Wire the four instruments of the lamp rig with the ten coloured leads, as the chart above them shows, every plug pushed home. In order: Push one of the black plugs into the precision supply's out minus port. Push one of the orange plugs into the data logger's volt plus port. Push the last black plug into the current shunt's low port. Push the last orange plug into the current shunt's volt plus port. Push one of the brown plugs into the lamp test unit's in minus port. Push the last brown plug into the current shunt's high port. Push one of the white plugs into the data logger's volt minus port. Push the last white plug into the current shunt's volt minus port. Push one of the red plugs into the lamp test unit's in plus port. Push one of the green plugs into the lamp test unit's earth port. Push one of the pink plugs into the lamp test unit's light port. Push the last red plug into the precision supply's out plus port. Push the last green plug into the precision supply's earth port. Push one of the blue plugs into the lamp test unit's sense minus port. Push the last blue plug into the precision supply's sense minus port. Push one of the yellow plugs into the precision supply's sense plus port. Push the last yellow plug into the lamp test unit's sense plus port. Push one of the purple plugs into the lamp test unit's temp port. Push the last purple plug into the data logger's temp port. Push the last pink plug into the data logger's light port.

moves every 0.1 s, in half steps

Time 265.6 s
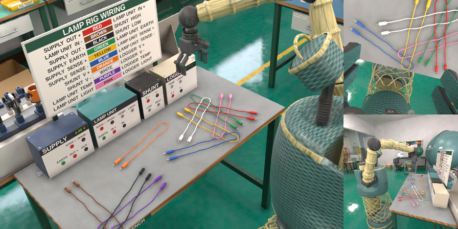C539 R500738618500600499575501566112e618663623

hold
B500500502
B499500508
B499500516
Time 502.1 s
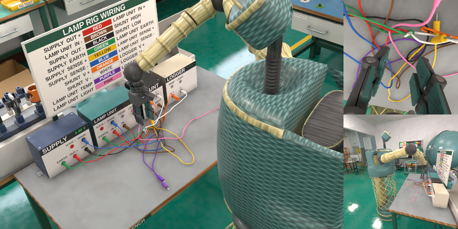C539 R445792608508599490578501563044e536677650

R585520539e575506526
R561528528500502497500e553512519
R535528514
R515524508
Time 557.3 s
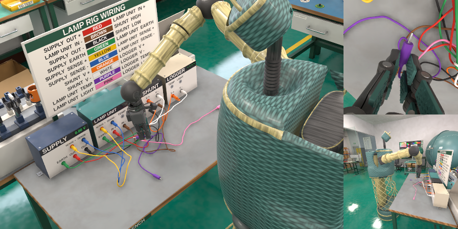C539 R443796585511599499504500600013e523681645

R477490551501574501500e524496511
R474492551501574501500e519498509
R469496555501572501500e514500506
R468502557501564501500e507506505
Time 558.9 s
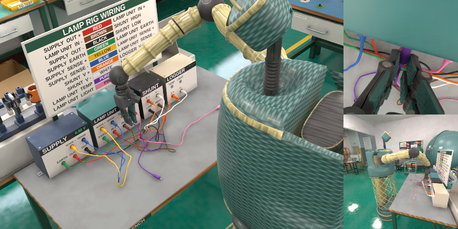C539 R425797612507599492574500567013e524685646

R485498516
R488500514
R488500514
R485500514
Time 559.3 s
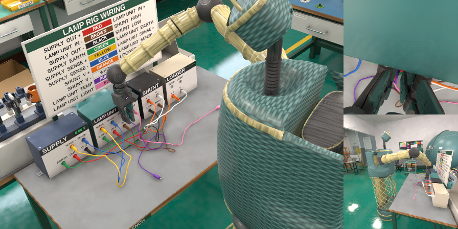C539 R422797615508599492574500567013e522686645

R484500515e494512500
R485500514
hold
hold
R496500504
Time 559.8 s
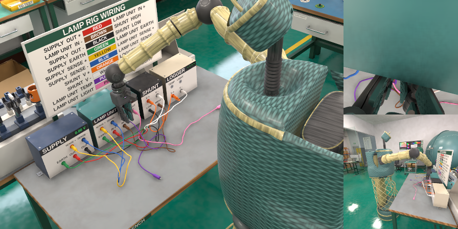C539 R421797616508599491574500567013e521688645

R497500503
hold
hold
R500500500
R500500497
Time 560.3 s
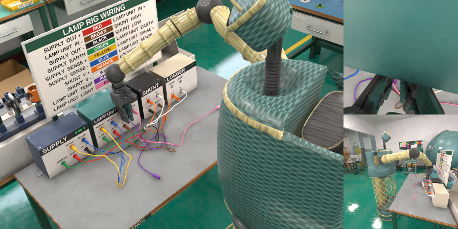C539 R421797616507599492574500567013e522687645

R502498496
hold
hold
R500498497500500500511
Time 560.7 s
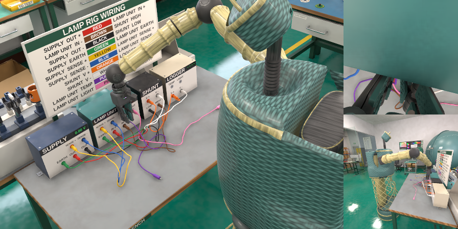C539 R421797616507599492574500567013e522687646

hold
hold
R501500499
hold
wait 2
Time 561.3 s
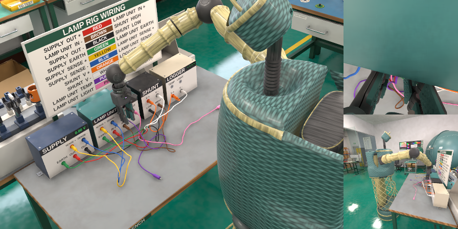C539 R421797616507599492574500567024e522687645

R503480492500498500500
R508464485500492500500
R512464472500470500500e508482500
R517478462499448499506e503494500
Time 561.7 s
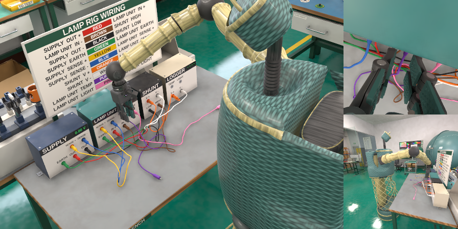C539 R423791612508599493567500574024e523683645

R519494453500434497500e494498497
R522504444501426499500e489500494
R524508440499422499500e490502495
R525510442499422499500e485502492
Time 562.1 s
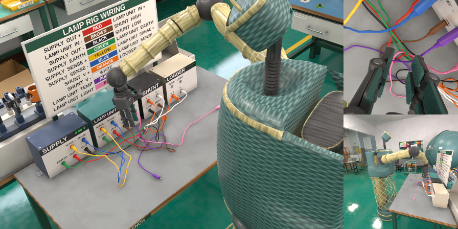C539 R428791601511599498519500598030e521683645

R523514446500422500500e485502492
R522516447500422500500e485504492
R521514448499424499500e485504492
R521512448500424497500e485502492
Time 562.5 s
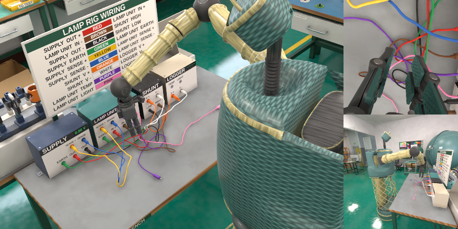C539 R433794590510599504462500593030e518684643

R521512448500422500500e483502491
R519512450500422500500e483504491
R520512451500422500500e483504491
R520514451499422499500e482504489
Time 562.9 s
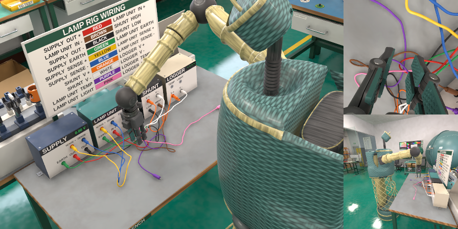C539 R437797579506599510417500556030e515684641

R520514451499422499500e486498491
R521514448500422500500e484500488
R522514447500424500500e482504489
R521516446500424500500e482502489
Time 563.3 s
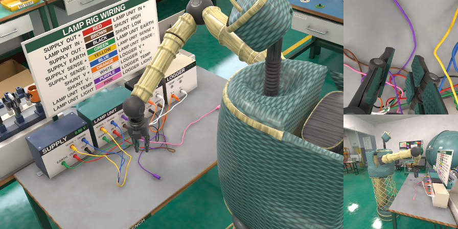C539 R441800568500599512400500501030e511684639

R522518444500422500500e479502486
R524518440500424500500e477504483
R525518442500426500500e475504482
R524522443499428499500e477506486
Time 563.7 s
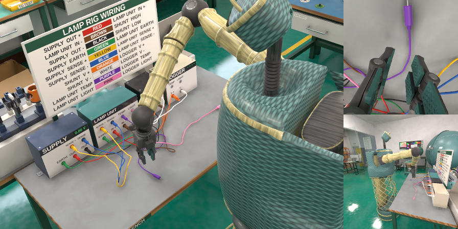C539 R446805556493599511416500446030e506685635

R517522454499440499500e477508483
R514522465500456500500e481510488
R511522476500476500500
R508520485
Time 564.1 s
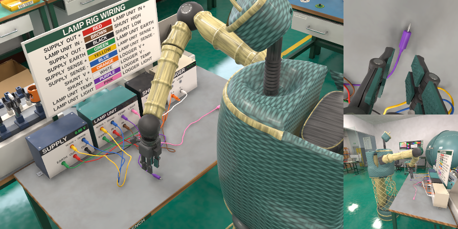C539 R449809548491599508439501421030e501687632

R503514492
hold
hold
hold
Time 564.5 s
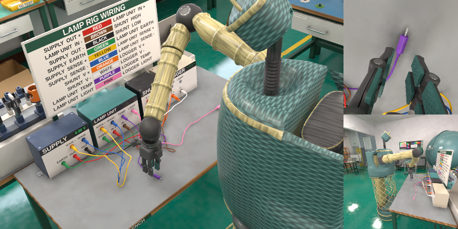C539 R450811547491599508439500421030e500688632

R503516506499502501500
R504532510499504501500
R502536511e501526507
R497530506e497526503
